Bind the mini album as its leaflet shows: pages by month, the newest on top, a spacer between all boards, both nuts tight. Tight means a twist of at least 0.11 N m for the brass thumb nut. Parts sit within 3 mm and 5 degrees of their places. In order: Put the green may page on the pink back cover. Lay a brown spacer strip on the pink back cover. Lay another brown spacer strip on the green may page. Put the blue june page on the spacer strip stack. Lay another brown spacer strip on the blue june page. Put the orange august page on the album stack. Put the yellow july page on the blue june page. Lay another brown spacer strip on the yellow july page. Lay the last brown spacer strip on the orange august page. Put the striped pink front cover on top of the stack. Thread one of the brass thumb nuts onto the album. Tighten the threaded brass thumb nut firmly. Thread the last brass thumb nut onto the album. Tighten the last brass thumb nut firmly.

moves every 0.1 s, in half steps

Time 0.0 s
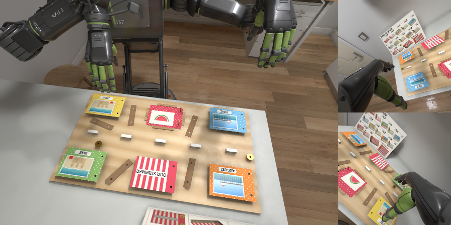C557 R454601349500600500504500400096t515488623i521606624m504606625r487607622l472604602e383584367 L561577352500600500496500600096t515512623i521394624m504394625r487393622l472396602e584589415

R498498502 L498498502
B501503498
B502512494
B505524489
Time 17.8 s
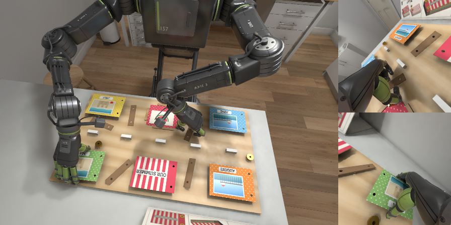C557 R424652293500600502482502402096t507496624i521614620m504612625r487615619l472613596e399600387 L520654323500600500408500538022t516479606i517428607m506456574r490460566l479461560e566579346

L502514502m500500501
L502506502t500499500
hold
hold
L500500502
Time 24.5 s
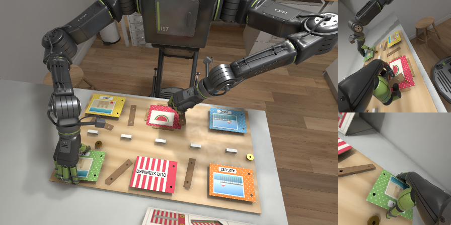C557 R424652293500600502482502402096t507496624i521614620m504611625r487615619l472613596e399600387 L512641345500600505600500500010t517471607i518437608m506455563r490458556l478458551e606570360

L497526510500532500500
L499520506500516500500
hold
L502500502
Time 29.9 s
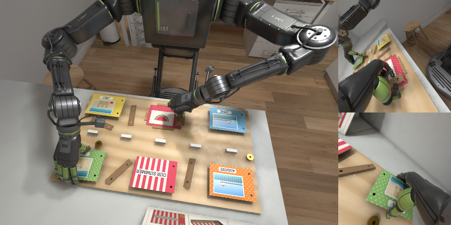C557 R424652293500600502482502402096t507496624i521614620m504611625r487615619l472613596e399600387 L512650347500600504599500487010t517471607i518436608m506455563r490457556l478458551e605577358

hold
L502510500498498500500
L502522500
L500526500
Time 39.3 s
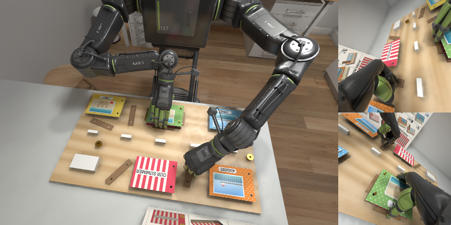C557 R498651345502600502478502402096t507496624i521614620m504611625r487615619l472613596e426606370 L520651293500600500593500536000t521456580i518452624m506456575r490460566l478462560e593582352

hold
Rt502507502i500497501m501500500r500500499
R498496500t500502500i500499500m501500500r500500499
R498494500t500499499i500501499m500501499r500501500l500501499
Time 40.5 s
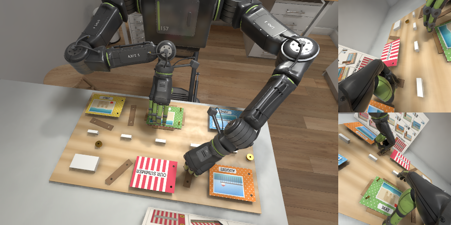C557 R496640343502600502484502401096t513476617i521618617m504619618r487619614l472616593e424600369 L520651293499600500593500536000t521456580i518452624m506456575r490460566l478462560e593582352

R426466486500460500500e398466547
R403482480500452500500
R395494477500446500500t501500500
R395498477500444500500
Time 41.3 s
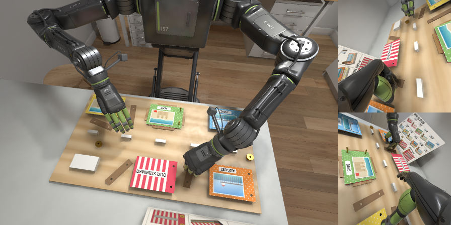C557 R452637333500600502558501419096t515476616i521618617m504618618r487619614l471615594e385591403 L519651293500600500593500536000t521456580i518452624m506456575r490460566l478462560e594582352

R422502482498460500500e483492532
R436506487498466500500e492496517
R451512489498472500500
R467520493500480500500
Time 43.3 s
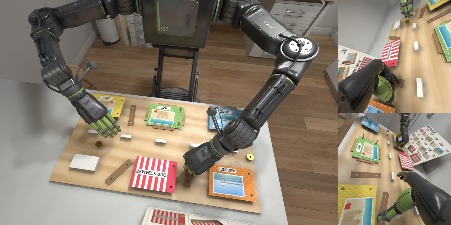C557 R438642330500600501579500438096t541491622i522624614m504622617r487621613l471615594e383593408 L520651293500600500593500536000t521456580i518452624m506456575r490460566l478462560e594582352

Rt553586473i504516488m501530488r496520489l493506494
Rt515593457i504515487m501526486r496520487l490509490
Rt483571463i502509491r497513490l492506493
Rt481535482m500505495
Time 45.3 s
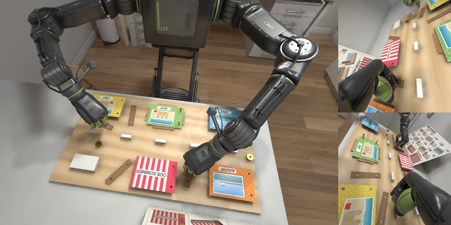C557 R438642330500600501579500438000t521544580i518547624m506543574r490540566l478539560e383593408 L519652293500600500593500536000t521456580i517454624m506456575r490460566l478462560e593582352

Li499498501
L502500504i499497501
L501500506
L501500510
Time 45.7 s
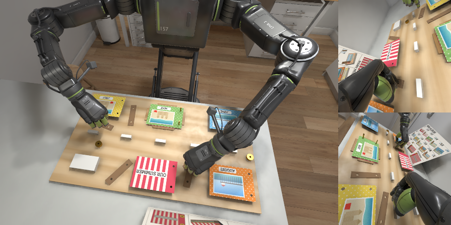C557 R438642330500600501579500438000t521544580i518547624m506543574r490540566l478539560e383593408 L519652293500600500593500536000t521456580i517452625m506456575r490460566l478462560e594582352

L501500512
L499500514
L500500516
L500500516
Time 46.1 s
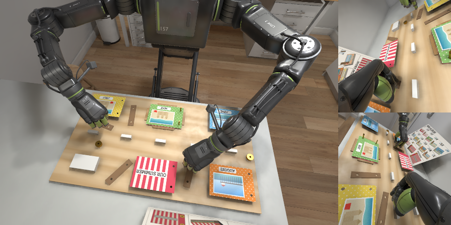C557 R438642330500600501579500438000t521544580i518547624m506543574r490540566l478539560e383593408 L519652296500600500593500536000t521456580i517451625m506456575r490460566l478462560e595581353

L500498516
L500498518
L498498518i500501500
L498498520
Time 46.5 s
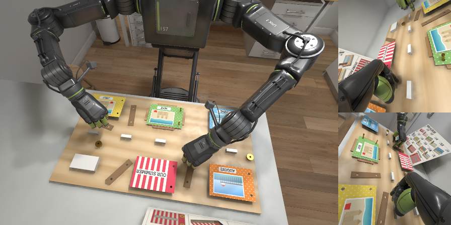C557 R438642330500600501579500438000t521544580i518547624m506543574r490540566l478539560e383593408 L519652300500600500593500536000t521456580i517451625m506456575r490460566l478462560e597580354

L498498520
L500498516
hold
hold
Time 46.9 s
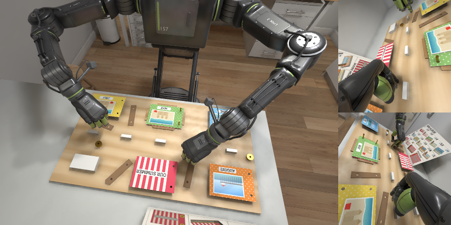C557 R438642330500600501579500438000t521544580i518547624m506543574r490540566l478539560e383593408 L519652302500600500593500536000t521456580i517453624m506456575r490460566l478462560e598579354

L500490500
R500500500 L500480502
R500504500 L500466502
R500506502 L502454502500504500500
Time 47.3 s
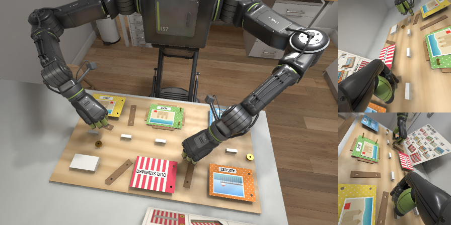C557 R438643329500600501579500438000t521544580i518547624m506543574r490540566l478539560e383593408 L519647302500600500593500536000t521456580i517453624m506456575r490460566l478462560e599578355

R500506502498500502500 L500446498500518500500
R500504502 L499446494500532500500e489500495
R500506502 L499460488500544500500e472508487
R500508500 L498478482500552500500
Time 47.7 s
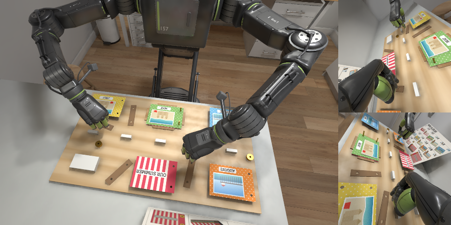C557 R437645329499600500579501438000t521544580i518547624m506543574r490540566l478539560e383593408 L518637300500600500600500510000t521456580i517453624m506456575r490460566l478462560e596577354

R500516500 L498498482500554500500
R502522502 L500510484500552500500
R502524504 L501520490500542500500
R502520502 L500522496498530500500
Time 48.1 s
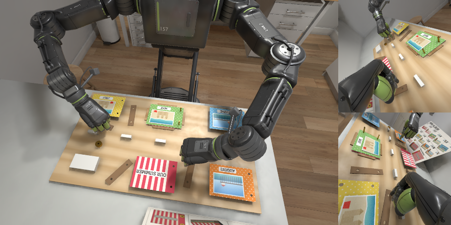C557 R437650329499600500579501438000t521544580i518547624m506543574r490540566l478539560e383595408 L518640297499600501597501475000t521456580i517453624m506456575r490460566l478462560e584584349

R502516502 L502514502498516498500
R502512502
L502498502500500500500
hold
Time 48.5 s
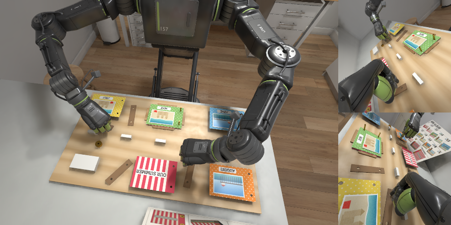C557 R438652329499600500579500438000t521544580i518547624m506543574r490540566l478539560e383596408 L518642297500600500596500470000t521456580i517453624m506456575r490460566l478462560e581585348

R500498502
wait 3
L504498502
hold
L504498502
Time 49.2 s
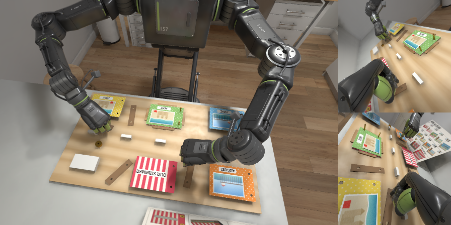C557 R437652329499600500579500438000t521544580i518547624m506543574r490540566l478539560e383596408 L518642296500600500596500471000t521456580i517453624m506456575r490460566l478462560e581586348

hold
hold
hold
L502484500500484500500
L502470498500466500500e535474508
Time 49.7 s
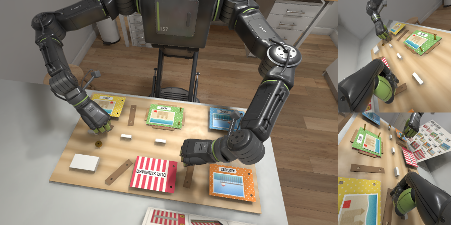C557 R437652329499600500579500438000t521544580i518547624m506543574r490540566l478539560e383596408 L518641296500600500597500475000t521456580i517453624m506456575r490460566l478462560e583585349

L507472493500454500500e542468514
L511484489500444500500
L509506487500440500500
L507522489500446500500
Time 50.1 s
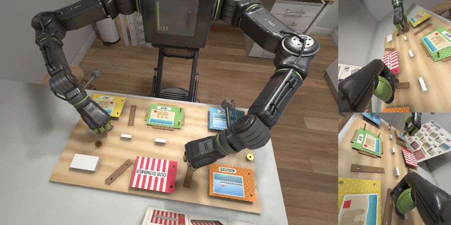C557 R437652329499600500579501438000t521544580i518547624m506543574r490540566l478539560e383596408 L520638294501600500599499516000t521456580i517453624m506456575r490460566l478462560e592579352

L505526493500460500500
L502524498498476502500
L500516502498490502500
L502506504500498500500e498494500
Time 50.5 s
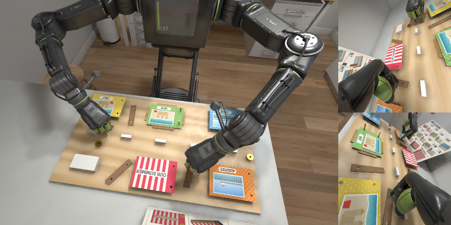C557 R437652329499600500579501438000t521544580i518547624m506543574r490540566l478539560e383596408 L520644292500600500593500536000t521456580i517453624m506456575r490460566l478462560e595579353

L502498502e496494498
hold
hold
L500512502
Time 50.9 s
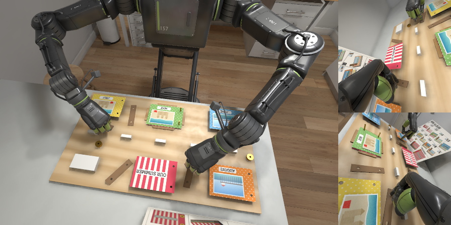C557 R437652329499600500579501438000t521544580i518547624m506543574r490540566l478539560e383596408 L520644292500600500593500536000t521456580i517453624m506456575r490460566l478462560e595578353

L500524504500498500500
L500528504
L500524504
L500518502
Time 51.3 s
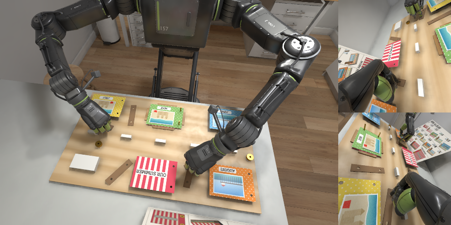C557 R437652329499600500579501438000t521544580i518547624m506543574r490540566l478539560e383596408 L520649293500600500593500537000t521456580i517453624m506456575r490460566l478462560e594581352

L502514502
hold
hold
L500498502
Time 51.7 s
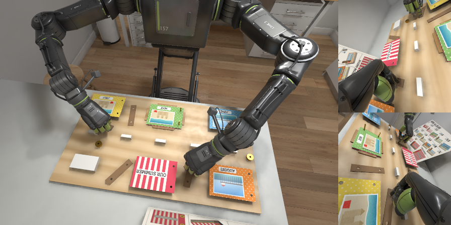C557 R437652329499600500579501438000t521544580i518547624m506543574r490540566l478539560e383596408 L520651293500600500593500537000t521456580i517453624m506456575r490460566l478462560e594583352

hold
hold
hold
hold
hold
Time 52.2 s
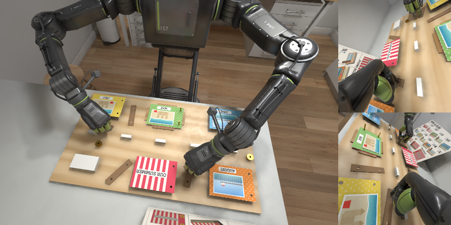C557 R437652329499600500579501438000t521544580i518547624m506543574r490540566l478539560e383596408 L520651293500600500593500537000t521456580i517453624m506456575r490460566l478462560e594583352

hold
L502500502
Li500498501
hold
hold
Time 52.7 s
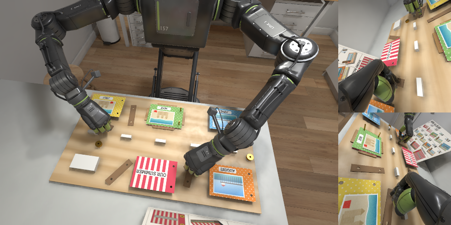C557 R437652329499600500579501438000t521544580i518547624m506543574r490540566l478539560e383596408 L520651293500600500593500537000t521456580i518452624m506456575r490460566l478462560e594583352

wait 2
L500502504
L501500506i499499500
L501500510
L499500512
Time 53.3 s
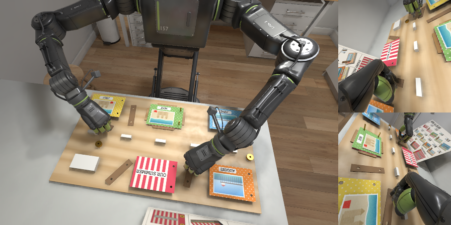C557 R437652329499600500579501438000t521544580i518547624m506543574r490540566l478539560e383596408 L520652294500600500593500537000t521456580i517452624m506456575r490460566l478462560e594582353

L499500512
L499498514
L500498516i499500500
L500498516i500501500
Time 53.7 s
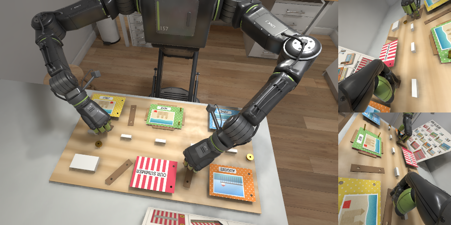C557 R437652329499600500579501438000t521544580i518547624m506543574r490540566l478539560e383596408 L520652296500600500593500537000t521456580i517452624m506456575r490460566l478462560e596581353

L500498518
L500500520
L500500520
L498498520
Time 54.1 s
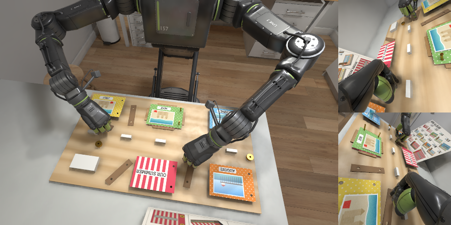C557 R437652329499600500579501438000t521544580i518547624m506543574r490540566l478539560e383596408 L519652300500600500593500537000t521456580i517453624m506456575r490460566l478462560e598580354

L500498516
hold
hold
L500496500
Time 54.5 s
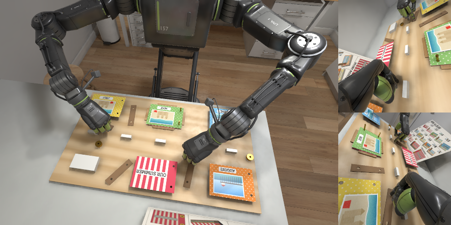C557 R437652329499600500579501438000t521544580i518547624m506543574r490540566l478539560e383596408 L519652302500600500593500537000t521456580i517453624m506456575r490460566l478462560e599580355

L500490502
L500482502
L500466502
L500452502500504500500
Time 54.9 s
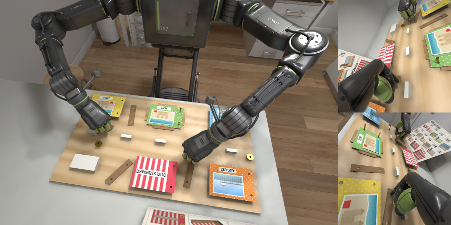C557 R437652329499600500579501438000t521544580i518547624m506543574r490540566l478539560e383596408 L519648302500600500593500537000t521456580i517453624m506456575r490460566l478462560e599578355

L500444498500516500500
L499446494500532500500
L499460488500546500500
L498478484500554500500e456518480
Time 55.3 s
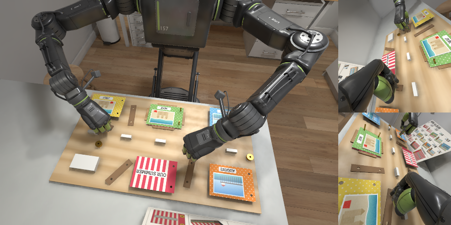C557 R437652329499600500579501438000t521544580i518547624m506543574r490540566l478539560e383596408 L519638300500600500599500515000t521456580i517453624m506456575r490460566l478462560e597579354

L496496482500556500500e439522474
L496510482500554500500e429526475
L497520488500544500500
L500524496500530500500
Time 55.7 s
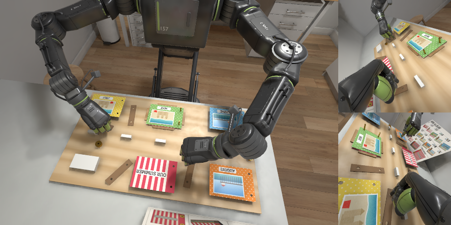C557 R437652329499600500579501438000t521544580i518547624m506543574r490540566l478539560e383596408 L518639297500600501597500476000t521456580i517453624m506456575r490460566l478462560e583584349

L502514502498516500500
hold
hold
hold
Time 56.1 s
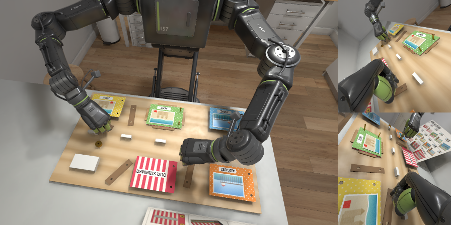C557 R437652329499600500579501438000t521544580i518547624m506543574r490540566l478539560e383596408 L518641297500600500595500469000t521456580i517453624m506456575r490460566l478462560e581585348

L502482500500484500500
L504468496500466500500
L509472491500452500500
Re502500496 L513486487500442500500e544476514
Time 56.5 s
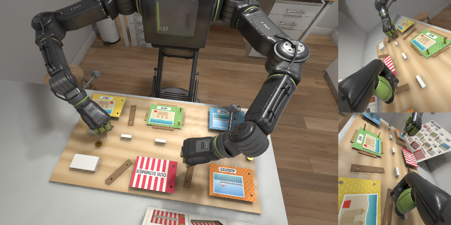C557 R437652329499600500579500438000t521544580i518547624m506543574r490540566l478539560e383596408 L518637295500600500600500491000t521456580i517453624m506456575r490460566l478462560e588582350

L511506487500440500500e538478514
L509522489500442502500e531486513
L505528493500458502500
L504526500500476500500
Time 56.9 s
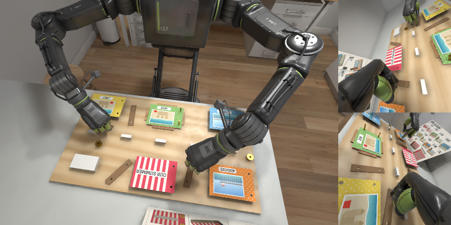C557 R437652329499600500579501438000t521544580i518547624m506543574r490540566l478539560e383596408 L520641292500600500595500532000t521456580i517453624m506456575r490460566l478462560e594579353

L502516502500490500500
hold
L500498502
hold
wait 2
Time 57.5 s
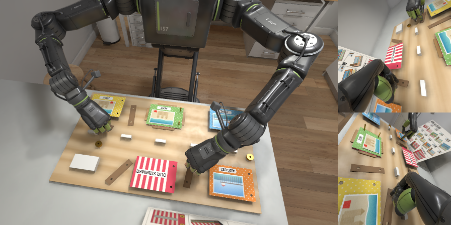C557 R437652329499600500579501438000t521544580i518547624m506543574r490540566l478539560e383596408 L520643292500600500593500536000t521456580i517453624m506456575r490460566l478462560e595579353

L500512504500498500500
L499526506
L498528504
L500522502
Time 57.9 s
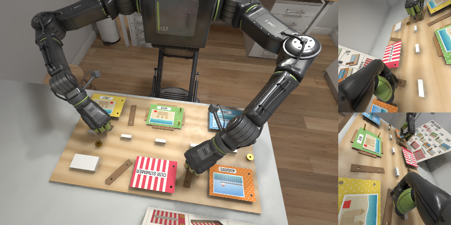C557 R437652329499600500579501438000t521544580i518547624m506543574r490540566l478539560e383596408 L520648293500600501593500537000t521456580i517453624m506456575r490460566l478462560e594581353

L502518502498500500500
L502514502
L502506502
L500500502
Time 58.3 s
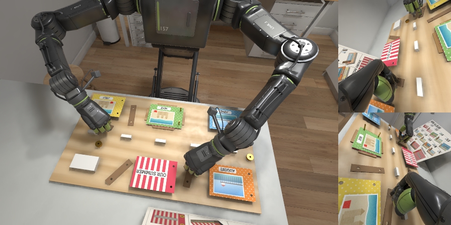C557 R437652329499600500579501438000t521544580i518547624m506543574r490540566l478539560e383596408 L520651293500600500593500537000t521456580i517453624m506456575r490460566l478462560e594583352

Li500499500
hold
Li500499500
hold
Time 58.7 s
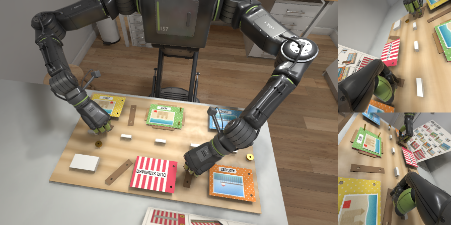C557 R437652329499600500579501438000t521544580i518547624m506543574r490540566l478539560e383596408 L520651293500600500593500537000t521456580i518454624m506456575r490460566l478462560e594583352

L502500502
Li500498501
L500500502
L500500502
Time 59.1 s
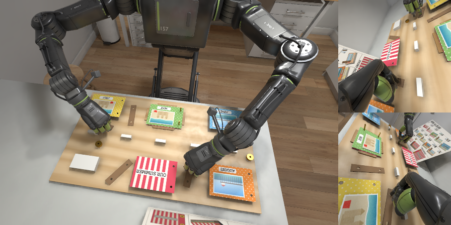C557 R437652329499600500579501438000t521544580i518547624m506543574r490540566l478539560e383596408 L520652293500600500593500537000t521456580i518454624m506456575r490460566l478462560e594583352

Li499498501
Li499497501
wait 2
L502502504
L501500508i499496501
L501500512
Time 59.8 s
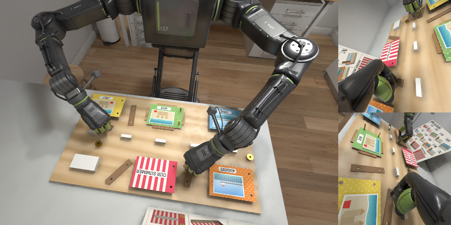C557 R437652329499600500579501438000t521544580i518547624m506543574r490540566l478539560e383596408 L520652294500600500593500537000t521456580i517453624m506456575r490460566l478462560e594583353

L501500512
L501500514i499496501
L500498516
L500498516i499495501
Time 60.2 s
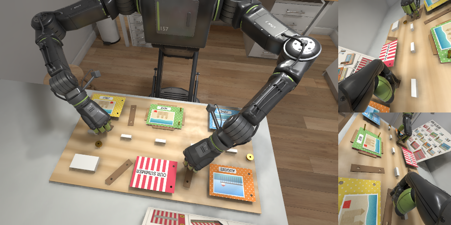C557 R437652329499600500579501438000t521544580i518547624m506543574r490540566l478539560e383596408 L520652297500600500593500537000t521456580i517452624m506456575r490460566l478462560e596582353

L500498516i499496501
L498498518i500498501
L498498520i500499500
L500500520i500501500
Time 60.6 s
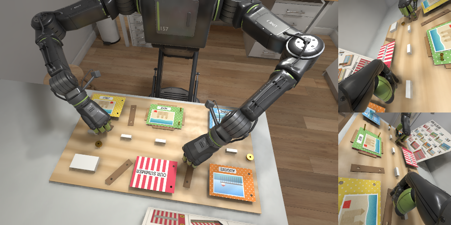C557 R437652329499600500579501438000t521544580i518547624m506543574r490540566l478539560e383596408 L519652300500600500593500537000t521456580i517451625m506456575r490460566l478462560e598581354

L500500518i500501500
L499498510i500501500
hold
hold
L500490502
